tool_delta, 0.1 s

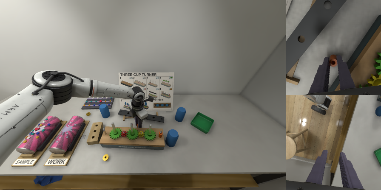R 379 244 52, 0 100 0, -12 0 99, 30. L -28 543 373, -1 100 0, 60 0 -80, 18. Base. Head 10 38. Camera 573, 0 61 79, 100 0 0

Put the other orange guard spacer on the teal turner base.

R500500500 L499499495500500500482 B500500500 E499500
